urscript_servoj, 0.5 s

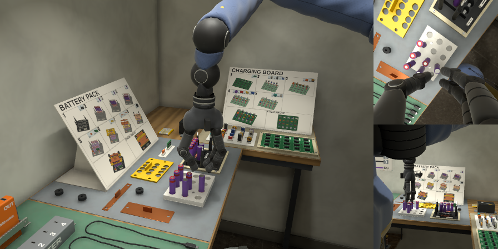R joints 112 32 -118 122 -67 6 -33, 637 -125 911, 1 0 -100, -87 -48 -1, 18, tips 0 -21 176, 15 20 178, -15 19 178. Torso joints 663. Base. Camera 459 615 1320, 27 -90 -35, -96 -30 1
servoj([1.9476, 0.5654, -2.0666, 2.1225, -1.1628, 0.1123, -0.5731])
rq_move(225)
set_thumb([0.000, -0.021, 0.176])
set_index([0.015, 0.020, 0.178])
set_middle([-0.015, 0.019, 0.178])
set_torso([0.663])
set_base([0.000, 0.000, 0.0000])

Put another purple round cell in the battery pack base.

servoj([1.9172, 0.5583, -2.0912, 2.1115, -1.1383, 0.0749, -0.5814])
rq_move(224)
set_middle([-0.015, 0.020, 0.177])
set_base([0.000, 0.000, -0.0003])
